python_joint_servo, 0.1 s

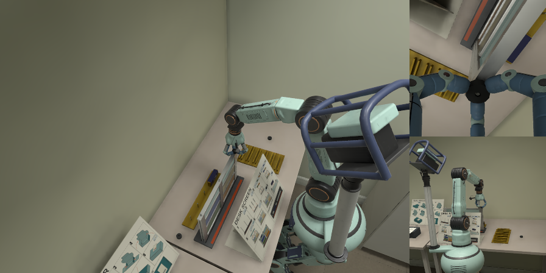R joints 19 3 109 4 59 -10, 375 -128 247, 0 0 -100, 98 -19 0, 21, tips 0 -19 131, 16 9 131, -16 9 131. Torso joints 224. Base. Camera 213 721 1266, 24 -65 -72, -96 -27 -8
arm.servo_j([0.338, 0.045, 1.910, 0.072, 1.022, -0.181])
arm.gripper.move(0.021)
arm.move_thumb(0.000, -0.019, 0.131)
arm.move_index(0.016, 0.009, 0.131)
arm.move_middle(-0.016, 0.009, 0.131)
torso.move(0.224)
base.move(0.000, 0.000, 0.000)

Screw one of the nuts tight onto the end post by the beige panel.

arm.servo_j([0.337, 0.043, 1.910, 0.069, 1.023, 0.292])
arm.gripper.move(0.006)
arm.move_thumb(0.000, -0.011, 0.126)
arm.move_index(0.003, 0.002, 0.122)
arm.move_middle(-0.004, 0.002, 0.122)
